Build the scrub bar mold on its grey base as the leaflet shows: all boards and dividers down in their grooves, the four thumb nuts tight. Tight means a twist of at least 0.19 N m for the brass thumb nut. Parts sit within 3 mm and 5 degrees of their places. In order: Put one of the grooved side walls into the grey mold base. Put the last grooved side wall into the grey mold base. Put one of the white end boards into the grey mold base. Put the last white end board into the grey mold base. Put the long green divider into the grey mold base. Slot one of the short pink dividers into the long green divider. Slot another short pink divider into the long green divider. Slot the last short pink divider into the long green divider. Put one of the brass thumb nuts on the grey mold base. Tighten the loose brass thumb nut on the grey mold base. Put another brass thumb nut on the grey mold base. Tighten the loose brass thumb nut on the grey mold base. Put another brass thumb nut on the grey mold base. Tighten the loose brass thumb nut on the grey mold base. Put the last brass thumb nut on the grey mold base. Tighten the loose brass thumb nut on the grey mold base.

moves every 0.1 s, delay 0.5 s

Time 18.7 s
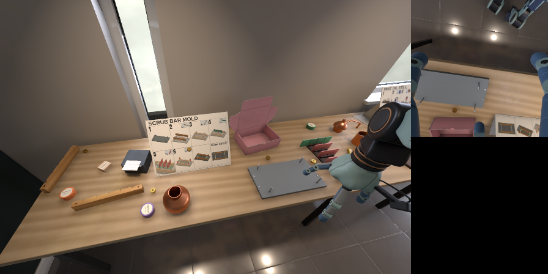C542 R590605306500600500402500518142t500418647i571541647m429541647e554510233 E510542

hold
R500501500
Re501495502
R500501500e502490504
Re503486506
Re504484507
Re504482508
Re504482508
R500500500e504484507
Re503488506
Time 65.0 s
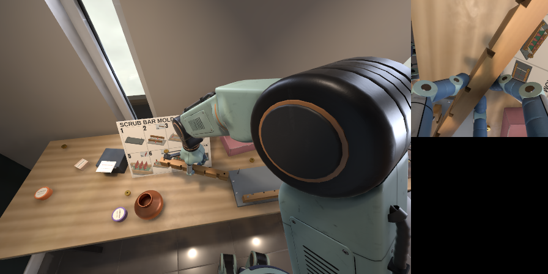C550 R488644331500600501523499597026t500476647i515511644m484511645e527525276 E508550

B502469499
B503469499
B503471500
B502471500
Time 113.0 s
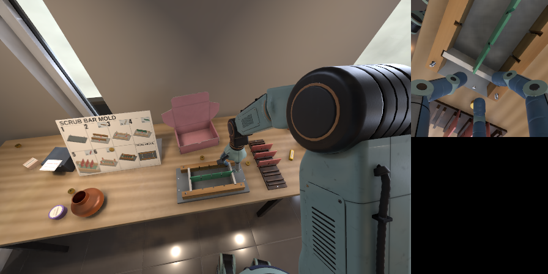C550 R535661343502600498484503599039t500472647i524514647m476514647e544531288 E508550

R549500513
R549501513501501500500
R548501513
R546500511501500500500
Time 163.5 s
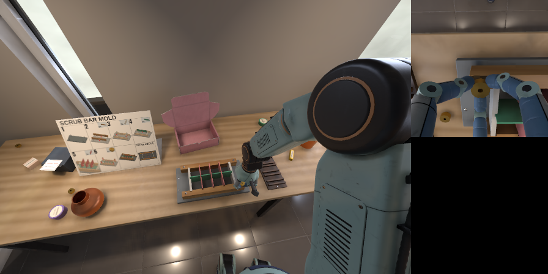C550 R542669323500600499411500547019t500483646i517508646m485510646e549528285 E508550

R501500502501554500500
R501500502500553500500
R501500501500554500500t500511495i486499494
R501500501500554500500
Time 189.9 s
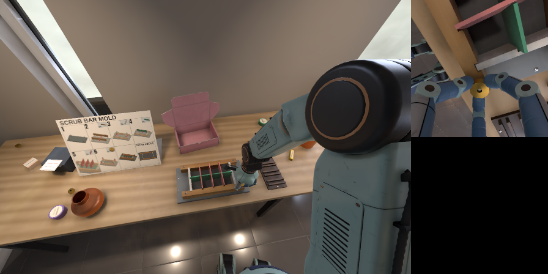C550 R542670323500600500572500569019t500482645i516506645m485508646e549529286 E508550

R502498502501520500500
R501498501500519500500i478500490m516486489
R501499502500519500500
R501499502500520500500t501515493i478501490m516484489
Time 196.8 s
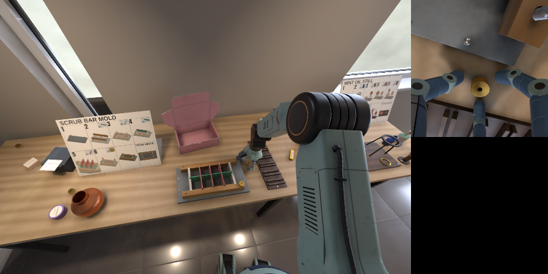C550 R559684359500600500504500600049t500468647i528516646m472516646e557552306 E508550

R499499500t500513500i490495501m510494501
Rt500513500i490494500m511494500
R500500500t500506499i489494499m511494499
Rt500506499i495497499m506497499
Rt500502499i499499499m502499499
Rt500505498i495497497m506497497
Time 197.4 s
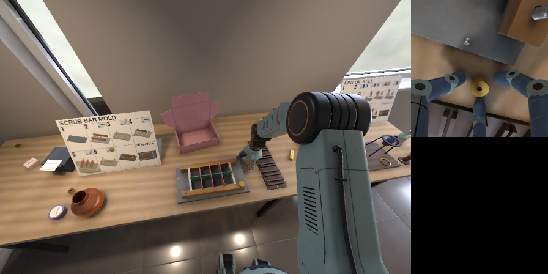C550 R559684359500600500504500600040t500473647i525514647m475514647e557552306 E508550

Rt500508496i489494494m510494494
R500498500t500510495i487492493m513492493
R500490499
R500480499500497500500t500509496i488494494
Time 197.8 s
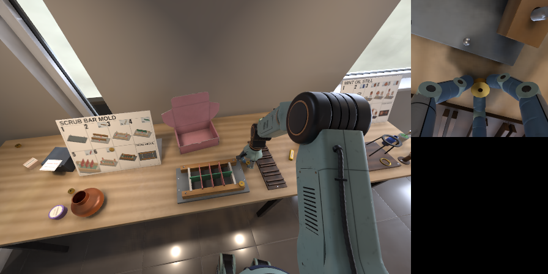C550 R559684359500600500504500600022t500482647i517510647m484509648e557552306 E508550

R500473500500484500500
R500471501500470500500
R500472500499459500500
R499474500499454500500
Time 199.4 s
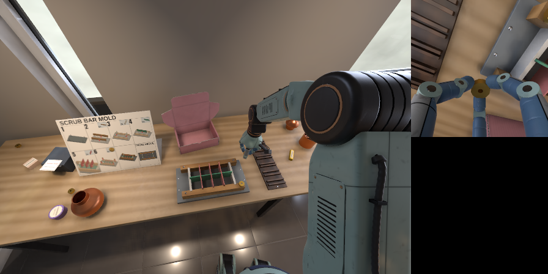C550 R550658358500600500401500484020t500483646i516509646m484509647e553536294 E508550

R490509499500463501500
R496508500500475500500
R499504500500486500500
R500501500
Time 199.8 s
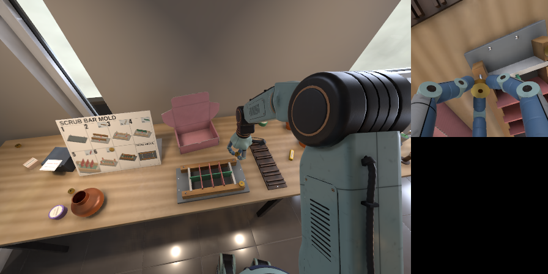C550 R539658356501600500436500423020t500483646i516509646m484509647e548535293 E508550

R500500500
hold
R500500500501500500500
R501502500501498500500
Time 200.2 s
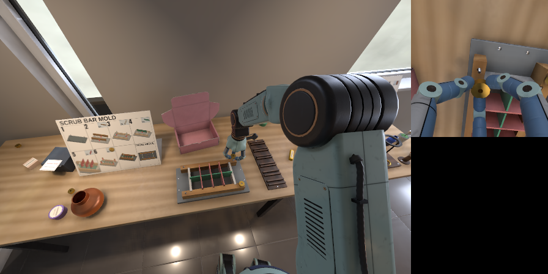C550 R535662356500600500480500402020t500483646i516509646m484509647e545537294 E508550

R502504501500497500500
R502505501499497500500
R502505501500497500500
R503505501500497500500
R503505501500497500500
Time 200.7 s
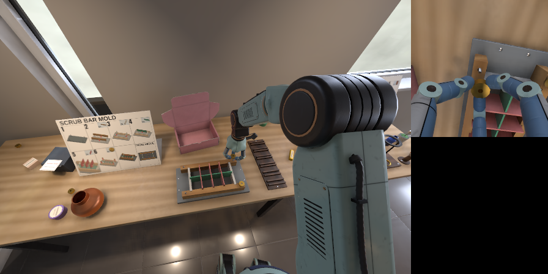C550 R535662356500600500482500402020t500483646i516509646m484509647e545537294 E508550

R502505502500497500500
R502505501500497500500i488495495m513492493
R502505501
R501505500
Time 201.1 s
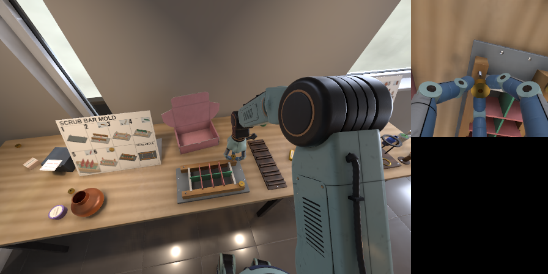C550 R536664356500600500486500401020t500483646i516509646m484509647e545538296 E508550

R500505500t500507498i490496496m511493494
R500505500t500505498i492497497m509494495
R500506500t500506498
R500505500
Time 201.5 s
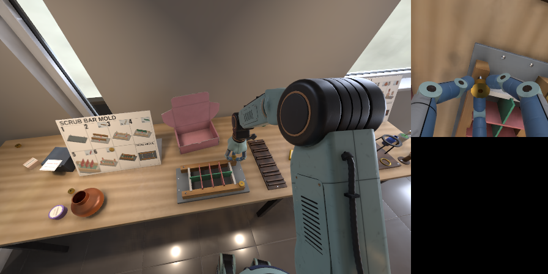C550 R537666357500600500491500400020t500483646i516509646m484509647e546540297 E508550

R500503500m510494495
Rt500507497i491495495m511494494
R500500500i489494495m513493494
Rt500508496m513493493
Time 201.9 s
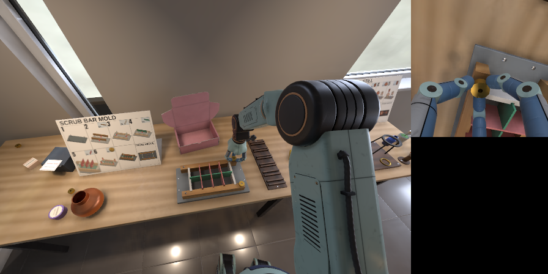C550 R537668357500600500491500400020t500483646i516509646m484509647e546541298 E508550

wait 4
R500500500500523500500t500506498i492496496m510494495
R500500500500546500500i491496496m511494495
R500500500501552500500t500507497
R500500500500553500500t500508497i488495495m512492494
R499500501500554500500t500509496i487494494m513491493
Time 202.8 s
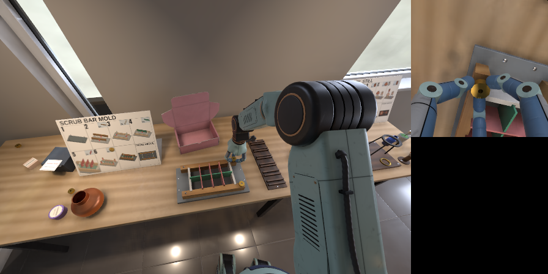C550 R537669357500600500491500400020t500484646i516510646m484509646e546542299 E508550

R499500501500554500500t500510495i486494493m514491492
R499500501500554500500i485495493
R499500501500554500500m513491493
R499500501500554500500
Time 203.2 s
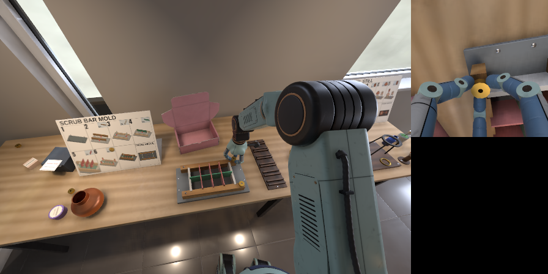C550 R537669357500600501441500419020t500483646i517509646m484510646e546542298 E508550

R499500501500553500500
R499500501501553500500
R499500502501555500500
R499500502500554500500
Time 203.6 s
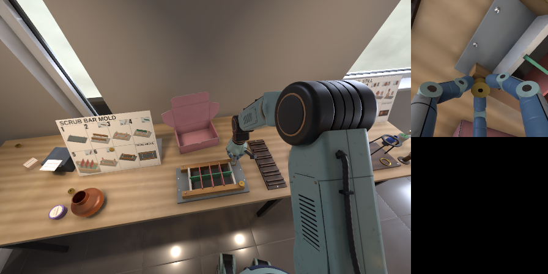C550 R537669357500600500401500489019t500483646i517508646m485509646e546542299 E508550

R500500502500554500500i486497494m513492493
R500500502501554500500
R500500502501555500500
R500500502500554500500
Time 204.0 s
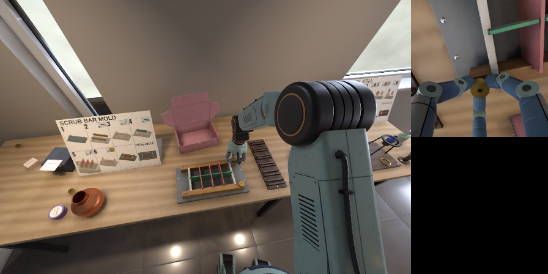C550 R537669356500600500424500565019t500483646i517508646m485508646e546542299 E508550

R500500502500554500500
R500500502501554500500
R500500502501554500500
R500500502500554500500
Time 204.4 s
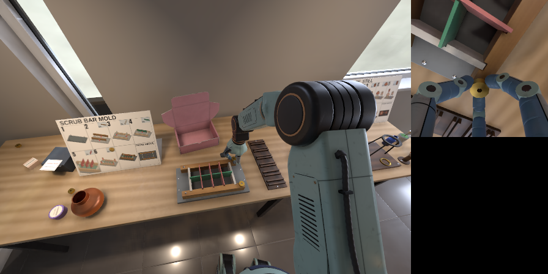C550 R537669357500600500496500600019t500482646i516508646m485508646e546542299 E508550

R501500501500554500500
R501500501501554500500
R501500501501553499500
R501499501500554499500
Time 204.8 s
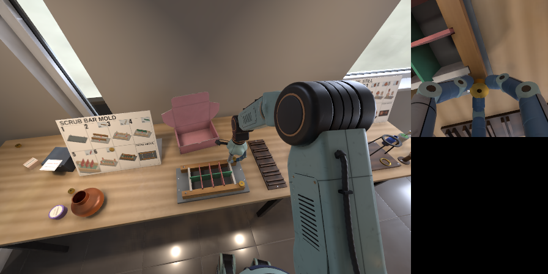C550 R537669357500600500571500570019t500482646i515508646m484508646e546542299 E508550

R500500501500554500500t500508496i491497496m512495494
R500500501500554500500t500503499i497499499m504498498
R500500500500546500500t500498500i501500500m499500500
R500500500500508500500t500496500i502501500m497500500
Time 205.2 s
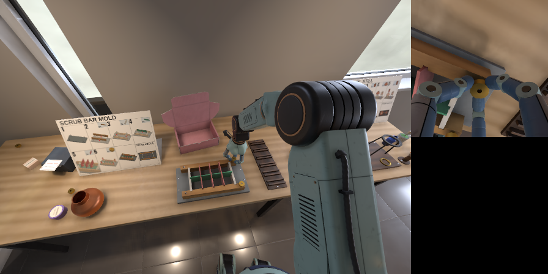C550 R537669357499600500600501496019t500483646i515509646m483508646e546542299 E508550

R500500500500468500500t500494500i504502500m496501500
R500500500500450500500t500489501i510506500m491505500
R500500500500446500500t500491500i508504500m493505499
R500500500500446500500t500495500m496504500
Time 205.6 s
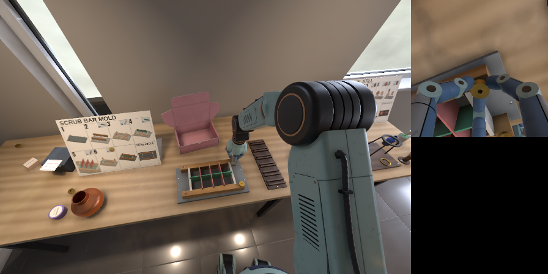C550 R537669357500600500564500423020t500483646i516510646m483509647e546542299 E508550

R500500500500446500500
R500500500500447500500
R500500500500446500500
R500500500500446501500
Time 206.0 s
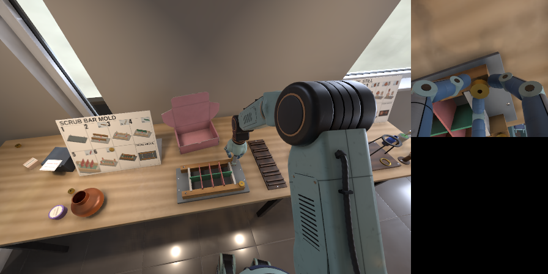C550 R537669357500600500582500443032t500476646i520512646m478511647e546542299 E508550

R500500500500446501500
R500500500500447500500
R500500500500446500500
R500500500499447500500
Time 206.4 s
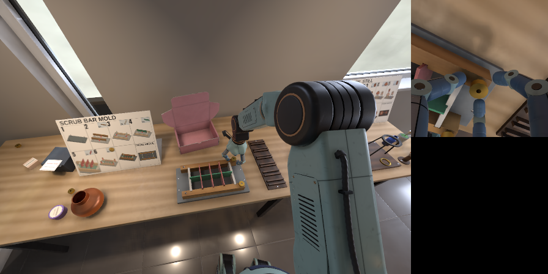C550 R537669357500600500598500522043t500471646i525514646m474515647e546542299 E508550

R500500500500447500500
R500500500500445500500
R500500500500446500500
R500500500500447500500
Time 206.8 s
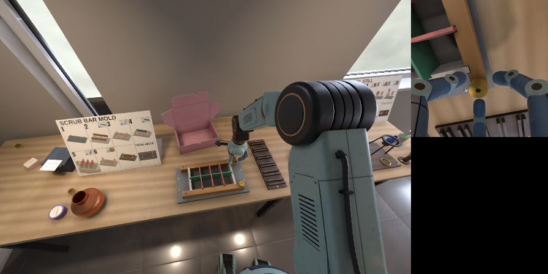C550 R537669357500600500550500587043t500471646i526514646m474515647e546542298 E508550

R500500500500447500500
R500500500500446500500
R500500500500446500500
R500500500500446500500
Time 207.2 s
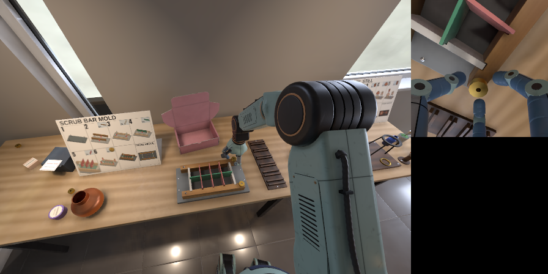C550 R537669357500600500470500595043t500471646i526514646m474515647e546542299 E508550

R500500500500447500500
R500500500500446500500
R500500500500446500500
R500500500500446500500
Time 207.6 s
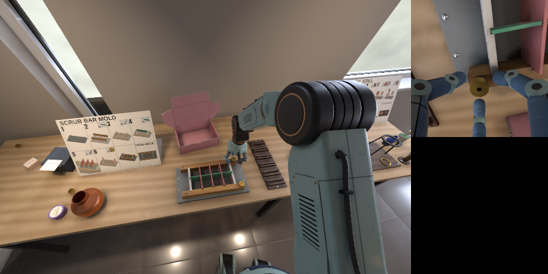C550 R537669357500600500410500543043t500471646i526514646m474515647e546542299 E508550

R500500500500446500500t500506500i495498500m506497500
R500500500500447500500t500512500i490495500m511494500
R500500500500450500500t500512500i490495500m511494500
R500500500500469500500t500510500i490494500m510494500
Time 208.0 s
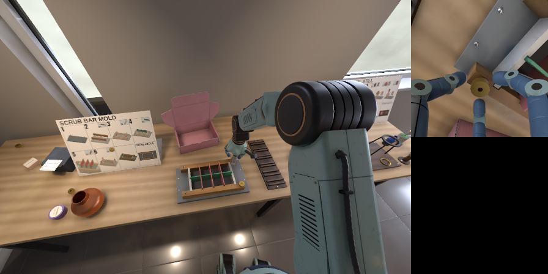C550 R537669357500600500407500464043t500471646i526514646m474515647e546542299 E508550

R500500500500489500500t500503499i496498499m504497498
Rt500505496i493495495m509495494
Rt500510494i488492492m514493491
R500500500500504500500
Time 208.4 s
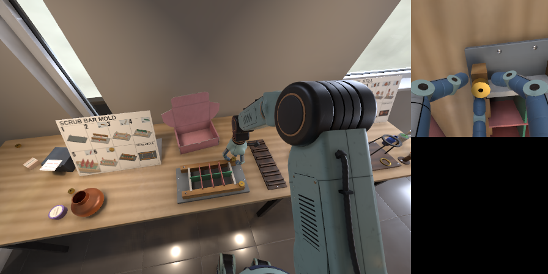C550 R537669357500600500463500407033t500476647i522513646m479512647e546542299 E508550

R500499500501523500500t500509496m513494493
R500499500501544500500
R500499501500553500500
R500499501500553500500i487495494
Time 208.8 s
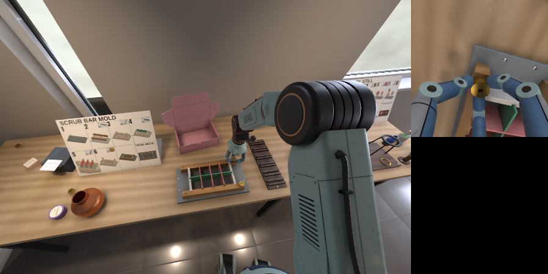C550 R537669357500600500491500400021t500482646i516510647m484508647e546542299 E508550

R500499500500554500500
R500499500500553500500m511492494
R500499500500554500500
R499499501500554500500
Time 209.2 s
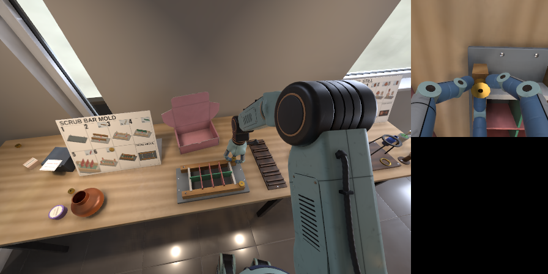C550 R537670357500600501457501410020t500483646i517508646m485509646e546542298 E508550

R499499501500554500500
R499499501500554500500i486496493m510492494
R499499501500554500500
R499499501501554500500
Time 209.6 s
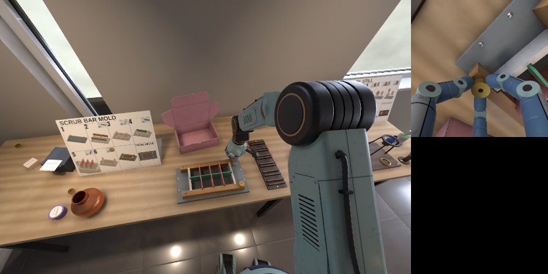C550 R537670357500600500405500470020t500483646i517508646m486509646e546542299 E508550

R499499501501553500500
R500499501500553500500i487497494
R500499502500554500500
R500499502501554500500
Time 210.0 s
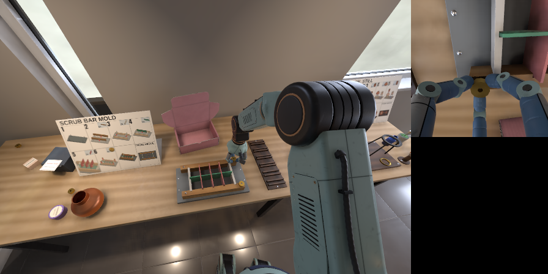C550 R537670357500600500413500550020t500482646i517508646m485509646e546542299 E508550

R500499502501553500500
R500499502500555500500
R500499502500554500500
R500499502501554500500
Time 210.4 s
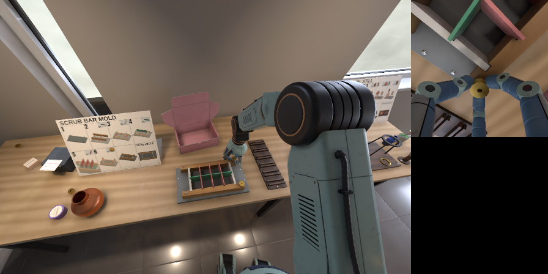C550 R537670356500600499477501597020t500482646i516508645m485508646e546542299 E508550

R500498501501555500500t500511495i489497495
R500498501500554500500
R501499501500554499500
R501499501501554499500
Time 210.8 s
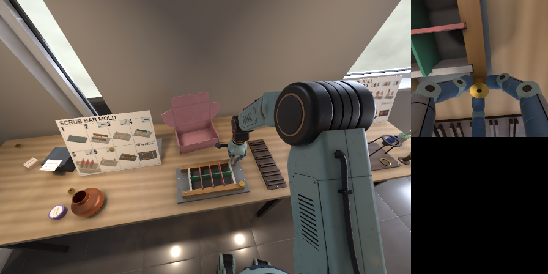C550 R537670357500600499556501583020t500482646i516508645m484507646e546542299 E508550

R501499501501554500500i490495495m514494493
R501498501500555500500t500507497i492496497m510495496
R500498501500555500500t500502499i497499499m504498499
R500499501500547499500t500499500i501501500m499500500
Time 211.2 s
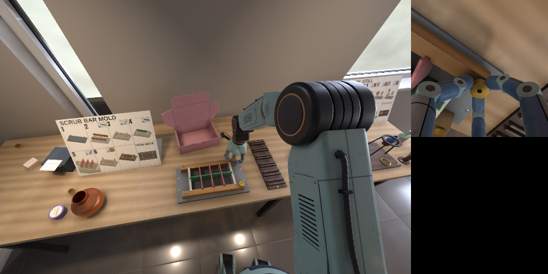C550 R537670357499600499599501515020t500482646i515509645m483508646e546542299 E508550

R500499500500507499500t500496500i502502499m497500499
R500500500500467500500t500494500i504503499m496501499
R500500500500450500500t500490500i509505500m492504499
R500500500500446500500t500492501i507504501
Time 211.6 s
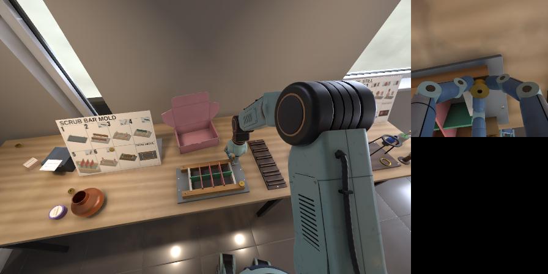C550 R537670357499600500578500438020t500483646i515509646m483509646e546542299 E508550

R500500499500447500500i505502501m496504500
R500500499500446500500
R500500500499447500500t500499500
R500500501499446500500
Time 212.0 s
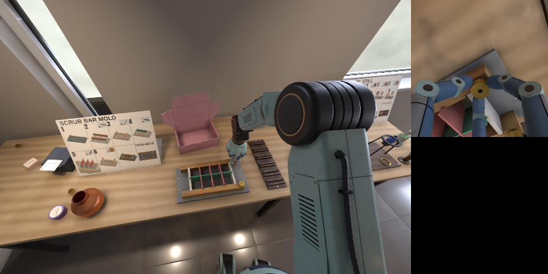C550 R537669357500600500568500427026t500479646i518511645m480510646e546542299 E508550

R500500500500446501500
R500500500500447501500
R501500500500446500500
R500500500500446500500
